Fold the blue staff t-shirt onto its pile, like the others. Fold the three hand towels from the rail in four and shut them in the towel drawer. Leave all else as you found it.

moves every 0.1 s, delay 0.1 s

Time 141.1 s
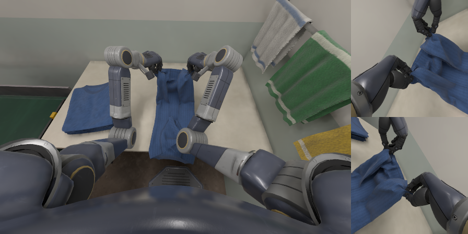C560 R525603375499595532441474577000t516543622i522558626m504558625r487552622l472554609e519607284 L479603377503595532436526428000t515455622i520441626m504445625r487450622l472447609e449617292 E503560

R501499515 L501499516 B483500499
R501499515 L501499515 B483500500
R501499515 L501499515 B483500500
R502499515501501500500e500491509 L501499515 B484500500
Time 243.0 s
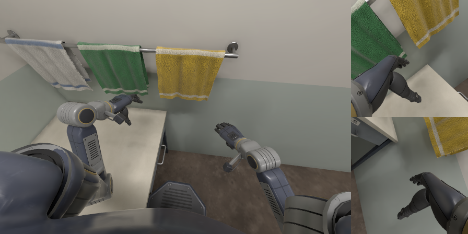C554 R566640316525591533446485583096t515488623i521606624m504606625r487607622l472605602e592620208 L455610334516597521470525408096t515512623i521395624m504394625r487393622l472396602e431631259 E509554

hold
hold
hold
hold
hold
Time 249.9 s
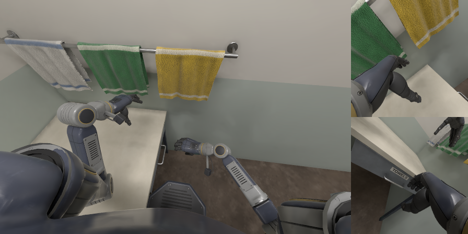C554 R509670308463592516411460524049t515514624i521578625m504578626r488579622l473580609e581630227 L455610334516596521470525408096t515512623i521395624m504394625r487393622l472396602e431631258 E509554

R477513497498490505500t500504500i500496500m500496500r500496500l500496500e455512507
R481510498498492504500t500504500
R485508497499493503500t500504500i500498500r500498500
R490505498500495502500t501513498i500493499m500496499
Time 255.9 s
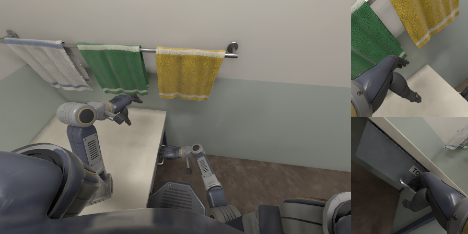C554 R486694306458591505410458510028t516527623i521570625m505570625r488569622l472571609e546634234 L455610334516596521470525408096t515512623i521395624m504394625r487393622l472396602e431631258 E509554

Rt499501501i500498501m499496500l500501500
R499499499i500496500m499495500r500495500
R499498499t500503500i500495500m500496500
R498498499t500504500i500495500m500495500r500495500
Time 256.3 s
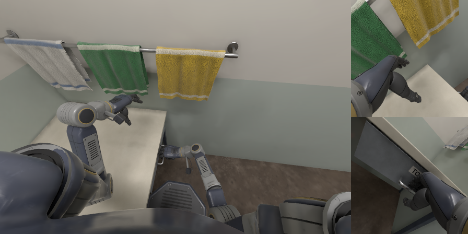C554 R486693306458591505410458510022t515528624i521566625m504564625r488564622l472571609e546634234 L455610334516596521470525408096t515512623i521395624m504394625r487393622l472396602e431631258 E509554

R498498499t500504500i500495500
Rt500503500i500496500
R500499500t500501500i500499500
Rt500507498i500496499m500497499r500498500l500499500
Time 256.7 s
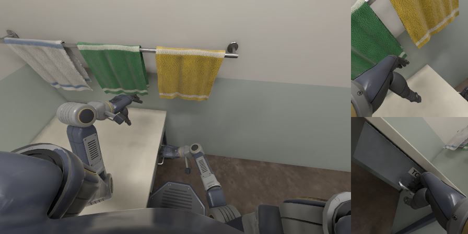C554 R485693307458591505410458510013t515532624i521560625m504560625r488560622l472571609e545633234 L455610334516596521470525408096t515512623i521395624m504394625r487393622l472396602e431631258 E509554

Rt500502500i500497500m500497500l500496500
Rt500503500i500497500l500488500
Rt500501501
Rt501507498i500496498m500498499
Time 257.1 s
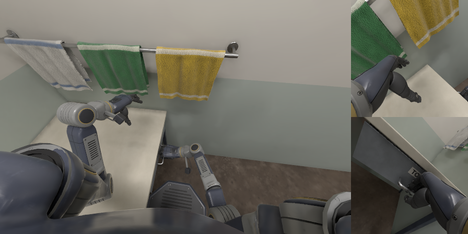C554 R485693307458591505410458510007t515536624i521557625m504557625r488558622l472563609e545633234 L455610334516596521470525408096t515512623i521395624m504394625r487393622l472396602e431631258 E509554

Rt502517494i500490497m501495498
Rt502517493i500490497m501494498r499493500
Rt502517492i499489496m500494498l501497499
Rt502518491i499487494m500496498
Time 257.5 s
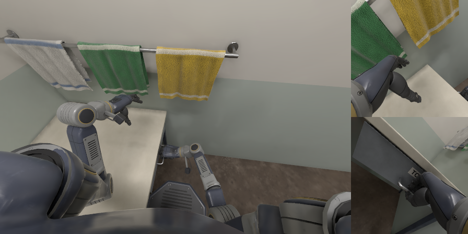C554 R485693307458591505410458510000t516545621i521554625m505552623r487555622l472561610e545633234 L455610334516596521470525408096t515512623i521395624m504394625r487393622l472396602e431631258 E509554

R503500499t502518491i499486494m500496498r501494497l501497499
R505499499r501494497
R507499498
R509499498t503518491i498486494m500496498r501495498
R511499498m500496499
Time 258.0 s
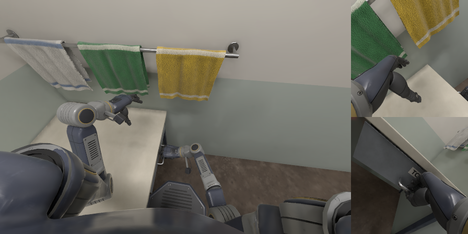C554 R486693306458591505410458510000t516546621i522554625m504551623r487553622l472561609e546634234 L455610334516596521470525408096t515512623i521395624m504394625r487393622l472396602e432631258 E509554

R513499498
R515499497i497485494m501496498
R517499497t502519491m501496498
R520499497
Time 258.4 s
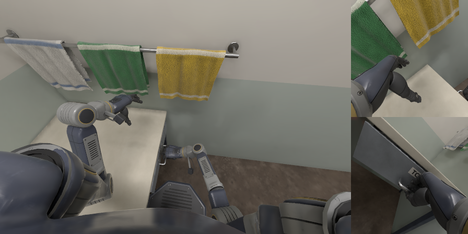C554 R490693306458591505410458510000t516546621i522554625m504550623r487553622l472561609e550634233 L455610334516596521470525408096t515512623i521395624m504394625r487393622l472396602e431631258 E509554

R522499497i498484493
R524499497m500495498
R526499496
R529499496
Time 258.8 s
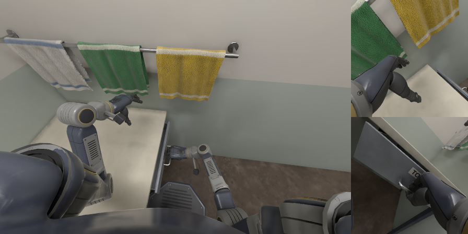C554 R498693305458591505410458510000t515546621i518554625m504550624r487553622l471561609e555634231 L455610334516596521470525408096t515512623i521395624m504394625r487393622l472396602e431631258 E509554

R531499496i502483493
R533499496l501498500
R534499496e520499495
R534499495t503519490e519498495
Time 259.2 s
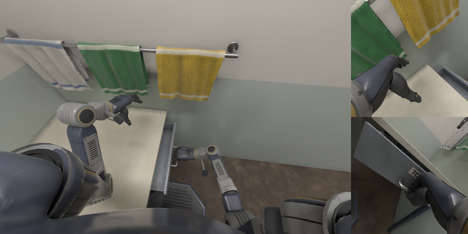C554 R510693303458591505410458510000t516546621i523554625m504550624r487553622l472561610e562634230 L455610334516596521470525408096t515512623i521395624m504394625r487393622l472396602e431631258 E509554

R533499495l501496499
R534499495
R534499495
R534499495e510499498
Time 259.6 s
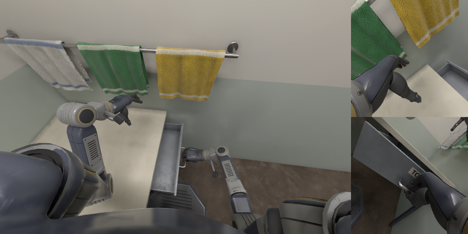C554 R521693302458591505410458510000t516546621i524553625m504549624r487553622l472561609e565634229 L455610334516596521470525408096t515512623i521395624m504394625r487393622l472396602e431631258 E509554

R533499495i496483493
R532499495
R530499495t502520490i494483492
R528499495t501521490m500496498
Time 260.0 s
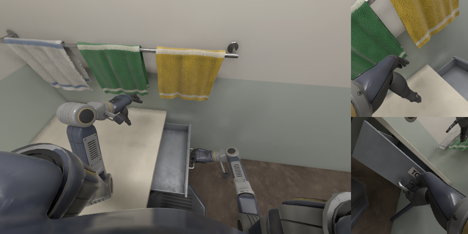C554 R535693301458591506410458510000t517546621i528552625m504548623r487551622l472560609e570633228 L455610334516596521470525408096t515512623i521395624m504394625r487393622l472396602e431631258 E509554

R525499496i494483492l501498500
R522499497t503520490i498483492
R519498498t504520490
R515498498i497482492r501495498l502496499
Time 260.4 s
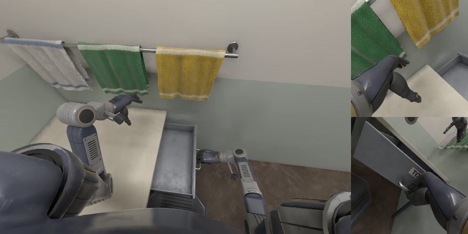C554 R543693300458591505410458510000t516547621i525552625m504548623r487552622l472561610e575632229 L455610334516596521470525408096t515512623i521395624m504394625r487393622l472396602e431631258 E509554

R511499497i493483492l501497499
R508498498r501497499
Ri500481492
Rr501496498
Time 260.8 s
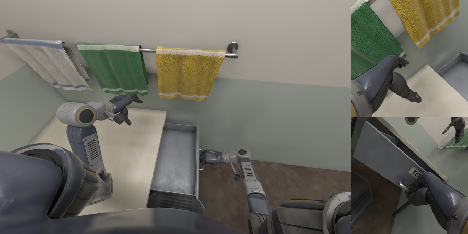C554 R546693299459591505410458510000t514547621i519554625m504548623r487551622l472561610e576632229 L455610334516596521470525408096t515512623i521395624m504394625r487393622l472396602e431631259 E509554

Rl501497499
Rm501496498
Ri501480491r501497499
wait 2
R506499499
R508499498i501480491
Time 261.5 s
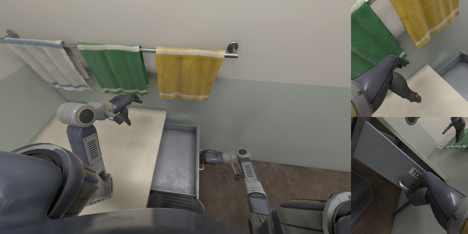C554 R546693299458591505410458510000t515547621i519554626m505548623r488551622l472561609e577632229 L455610334516596521470525408096t515512623i521395624m504394625r487393622l472396602e431631258 E509554

R509499498r500497499l501498500
R508499499
Rl501497499
hold
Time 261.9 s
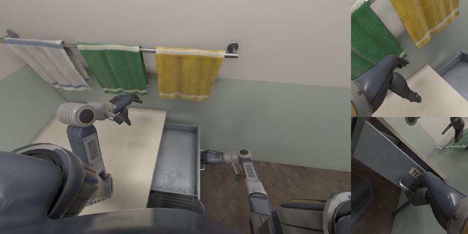C554 R548693299458591505410458510000t515547621i520554626m505548623r488551622l472561610e577631229 L455610334516596521470525408096t515512623i521395624m504394625r487393622l472396602e431631258 E509554

R505499499
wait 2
R506499498l500498500
R509499498
R510499498
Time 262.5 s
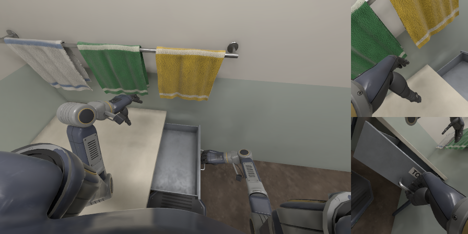C554 R548693298458591505410458510000t515547621i520554626m505548623r488551622l471561610e578631229 L455610334516596521470525408096t515512623i521395624m504394625r487393622l472396602e431631258 E509554

R510499498l501496499
R510499498
R510499498i499479490
R510499498
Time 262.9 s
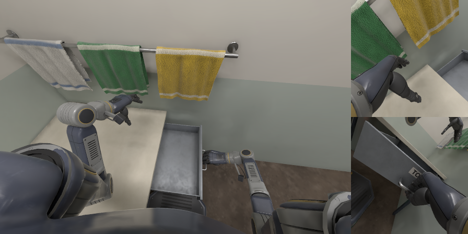C554 R551693298458591505410458510000t515547621i520554626m505548623r488551622l471561609e579631229 L455610334516596521470525408096t515512623i521395624m504394625r487393622l472396602e431631258 E509554

R509499498
R508499498i497481491
hold
hold
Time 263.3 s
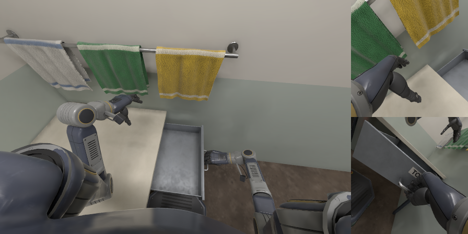C554 R553693298458591505410458510000t515547621i522553625m505548623r488551622l472561609e580630229 L455610334516596521470525408096t515512623i521395624m504394625r487393622l472396602e431631258 E509554

hold
R507499498
R510499498
R511499497
R511499497
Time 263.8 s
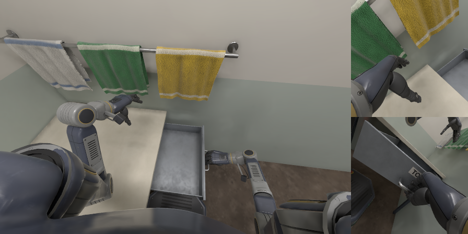C554 R555693298458591505410458510000t515547621i522553626m505548623r488551622l472561609e582630229 L455610334516596521470525408096t515512623i521395624m504394625r487393622l472396602e431631258 E509554

R512499497
R512499497i497480490r500498499l501497500
R511499497
R510499498
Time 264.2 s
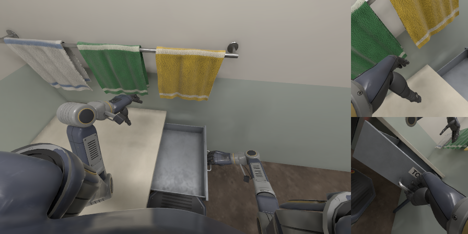C554 R558693297458591505410458510000t515547621i522553625m505548623r487551622l472561610e584629229 L455610334516596521470525408096t515512623i521395624m504394625r487393622l472396602e431631258 E509554

R508499498l501496499
hold
hold
hold
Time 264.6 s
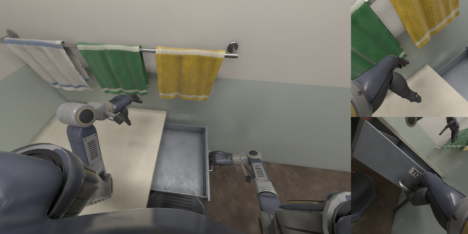C554 R559693297458591505410458510000t515547621i522553625m505548623r487551622l472560610e584629229 L455610334516596521470525408096t515512623i521395624m504394625r487393622l472396602e431631258 E509554

R507499498
R510499498
R512499497i497479490
R512499497
R511499497
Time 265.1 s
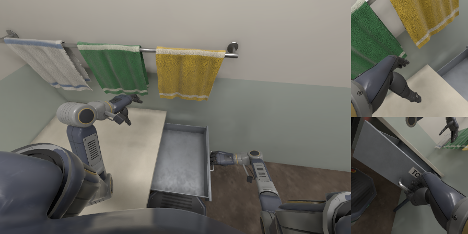C554 R562693297458591505410458510000t515547621i522553625m505548623r487551622l472561610e586629230 L455610334516596521470525408096t515512623i521395624m504394625r487393622l472396602e431631258 E509554

R511499498
R512499498
R511499497
R511499498
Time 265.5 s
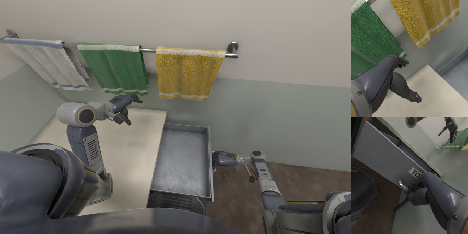C554 R564693297458591505410458509000t515548621i522554626m505548623r487552622l472561610e588628230 L455610334516596521470525408096t515512623i521395624m504394625r487393622l472396602e431631258 E509554

R511499498i498483492r501495498
hold
hold
hold
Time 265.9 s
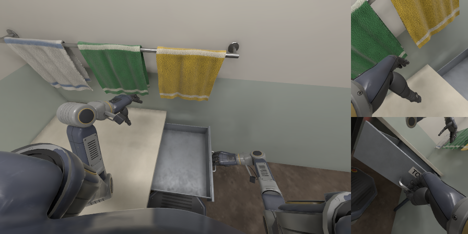C554 R565693297458591505410458510000t516549621i526554625m505548623r487552622l472562610e588628230 L455610334516596521470525408096t515512623i521395624m504394625r487393622l472396602e432631258 E509554

hold
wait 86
R508498497
R505498497
R502498498
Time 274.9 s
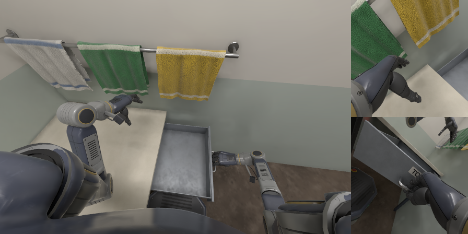C554 R564693297459591505410458510000t516549621i526553625m505548623r488551622l472561610e587628230 L455610334516596521470525408096t515512623i521395624m504394625r487393622l472396602e432631258 E509554

R500498498t502514493i494487495m500497498r500496498l500497499
R500499498t500505498i498497499m500499500r500499500l500499500
R502499498t501500500i501501500m500501500r500502500l500502500
Rt500499500i502503500m500503500r500503500l500503500
